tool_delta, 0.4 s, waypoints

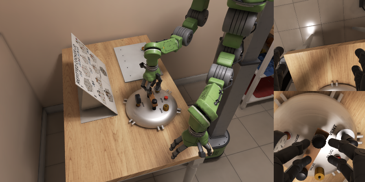R 56 834 826, 0 100 0, 74 0 68, 32, tips 18 -24 147, 18 24 146, -18 24 146, -18 -24 146. L 195 792 419, 0 100 1, -100 0 -7, 126, tips 18 74 147, 18 -74 147, -18 -74 147, -18 74 147. Base. Camera 1730, -2 72 70, 100 3 0

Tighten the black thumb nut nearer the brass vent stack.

R506514500500500395501t500500500i500501500m500500500r500501500 L500500500 B500500500
